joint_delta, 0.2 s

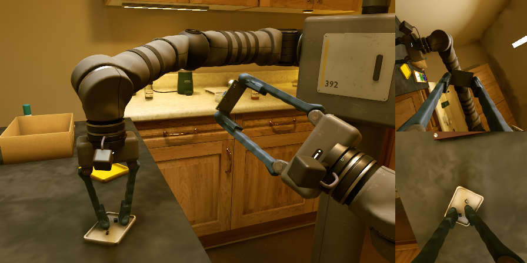R joints 91 13 -105 41 -107 97 -70, 711 -171 18, 0 0 -100, 93 -37 0, 17. L joints 52 33 -51 81 -32 63 -45, 595 19 254, 1 -94 35, -42 31 85, 48. Camera 940 292 345, -66 -69 -30, -72 69 1

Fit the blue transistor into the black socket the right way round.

R498500500498500498500500 L501500500499500500500491
